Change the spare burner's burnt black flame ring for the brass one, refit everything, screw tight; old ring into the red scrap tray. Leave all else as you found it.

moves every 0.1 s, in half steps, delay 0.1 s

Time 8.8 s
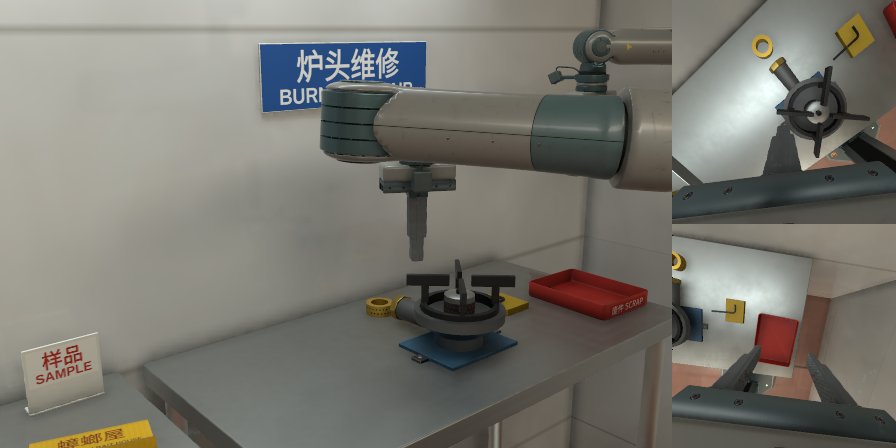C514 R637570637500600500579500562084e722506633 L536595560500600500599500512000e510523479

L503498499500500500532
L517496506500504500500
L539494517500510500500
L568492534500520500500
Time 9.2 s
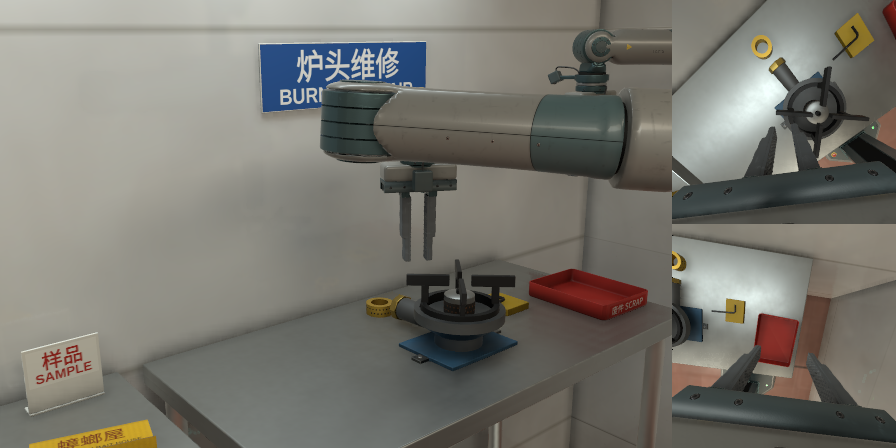C514 R637570636500600500579500562084e722506633 L537595561500600500599500511032e510523480

L592494549500526500500
L605510555500530500500
L602534553500528500500
L573560537500520500500
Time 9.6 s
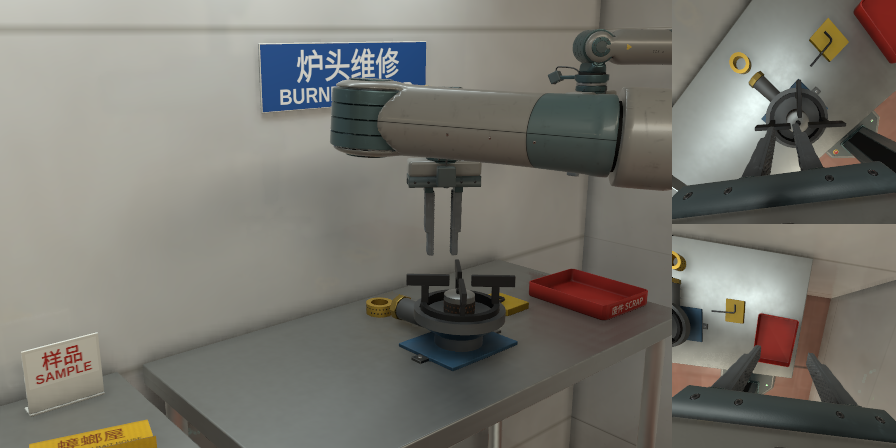C514 R637570637500600500579500562084e722506633 L551595569500600500600500497032e513523490

L542576520e517542544
L517574506e507536519
L506562499501502498500e505534510
L502538497
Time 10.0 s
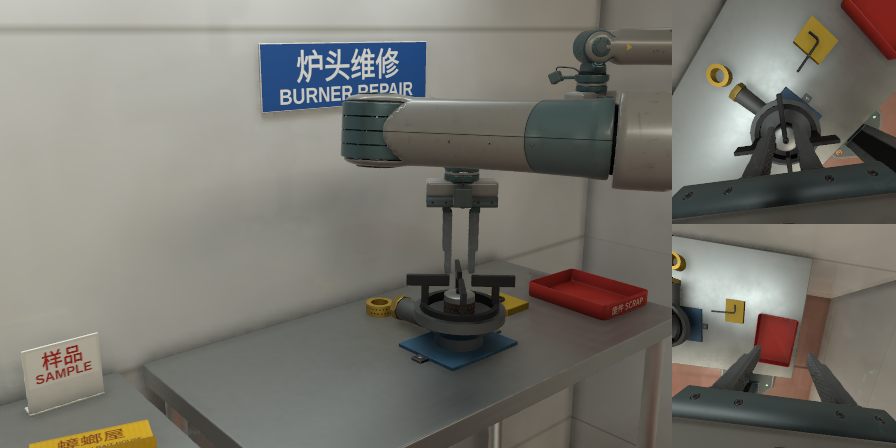C514 R637570637500600500579500562084e722506633 L558608573500600500600500491032e516529499

L501520498
hold
hold
hold
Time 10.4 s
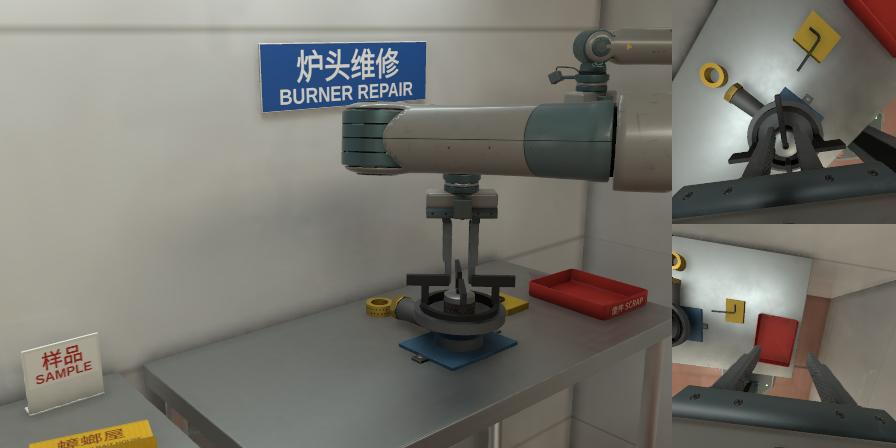C514 R637570637500600500579500562084e722506633 L558610573500600500600500490032e516531499

hold
L500498496500500500468
hold
hold
hold
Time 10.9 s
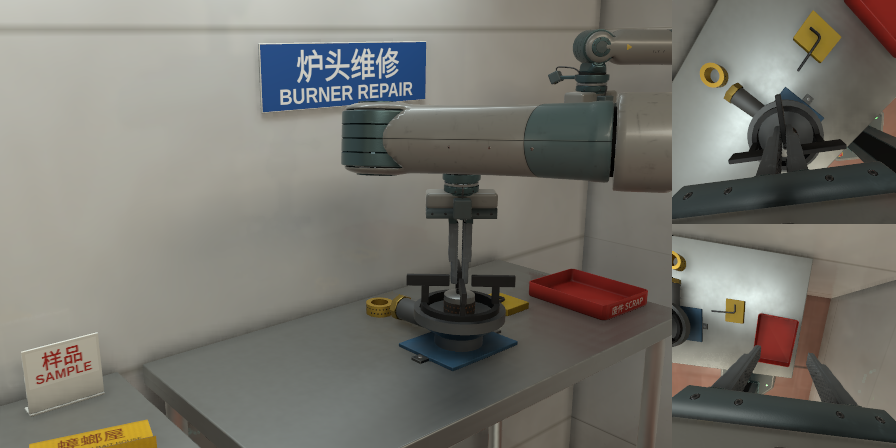C514 R637570637500600500579500562084e722506633 L558610573500600500600500490009e516531499

L501488498
L501470498
L496442495500498500500
L488408492500496500500
L465398477499490502500
